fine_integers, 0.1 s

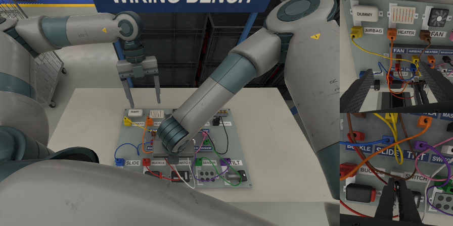R 259 59 68, 0 0 -100, 32 -95 0, 9. L 407 224 204, -29 -18 -94, 51 -86 0, 95. Base. Head 19 57. Camera 122 25 644, 51 17 -84, 32 -95 0
25857,5889,6796,30985,5115,-1,945,40727,22387,20374,28981,7993,-5098,9461,0,0,0,3242,9986

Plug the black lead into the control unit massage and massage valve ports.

25782,5813,5546,30985,5117,-14,970,40716,22394,20338,28980,7992,-5103,9461,-7,-9,-4,3238,9986
